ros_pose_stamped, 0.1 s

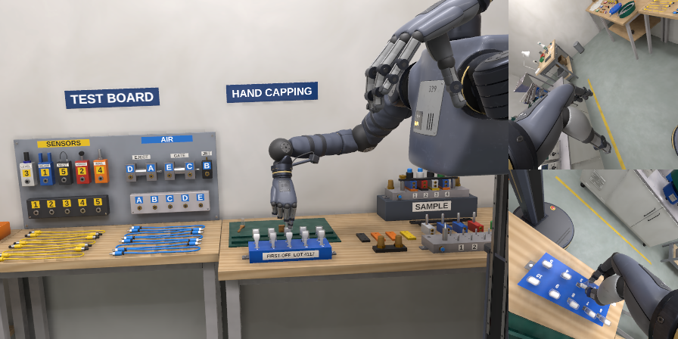R 388 -354 112, 0 -28 -96, 0 96 -28, 1, tips 15 35 124, 16 57 126, 6 45 63, -10 42 56, -22 42 51. L 292 366 485, 0 0 -100, -100 0 0, 96, tips 15 12 123, 21 -106 124, 4 -106 125, -13 -107 122, -28 -104 102. Base. Camera 539 986 505, -4 -99 -17, -100 4 -4
right_pose: {position: {x: 0.3881, y: -0.3536, z: 0.1116}, orientation: {x: 0.001, y: -0.990, z: 0.143, w: 0.000}}
right_gripper: {position: 0.0010}
right_thumb: {thumb_x: 0.0150, thumb_y: 0.0349, thumb_z: 0.1243}
right_index: {index_x: 0.0163, index_y: 0.0571, index_z: 0.1256}
right_middle: {middle_x: 0.0061, middle_y: 0.0447, middle_z: 0.0631}
right_ring: {ring_x: -0.0099, ring_y: 0.0423, ring_z: 0.0558}
right_little: {little_x: -0.0218, little_y: 0.0419, little_z: 0.0506}
left_pose: {position: {x: 0.2917, y: 0.3657, z: 0.4850}, orientation: {x: -0.707, y: 0.707, z: 0.000, w: 0.000}}
left_gripper: {position: 0.0960}
left_thumb: {thumb_x: 0.0150, thumb_y: 0.0120, thumb_z: 0.1231}
left_index: {index_x: 0.0211, index_y: -0.1057, index_z: 0.1242}
left_middle: {middle_x: 0.0040, middle_y: -0.1062, middle_z: 0.1253}
left_ring: {ring_x: -0.0126, ring_y: -0.1069, ring_z: 0.1215}
left_little: {little_x: -0.0282, little_y: -0.1044, little_z: 0.1022}
base: {forward: 0.0000, left: 0.0000, turn_left: 0.000}

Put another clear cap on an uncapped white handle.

right_pose: {position: {x: 0.3876, y: -0.3540, z: 0.1069}, orientation: {x: 0.001, y: -0.990, z: 0.142, w: 0.000}}
right_gripper: {position: 0.0000}
right_thumb: {thumb_x: 0.0160, thumb_y: 0.0444, thumb_z: 0.1214}
right_index: {index_x: 0.0175, index_y: 0.0483, index_z: 0.1227}
right_middle: {middle_x: 0.0060, middle_y: 0.0448, middle_z: 0.0630}
right_ring: {ring_x: -0.0104, ring_y: 0.0418, ring_z: 0.0564}
right_little: {little_x: -0.0214, little_y: 0.0419, little_z: 0.0504}
left_pose: {position: {x: 0.2914, y: 0.3653, z: 0.4851}, orientation: {x: -0.707, y: 0.707, z: 0.000, w: 0.000}}
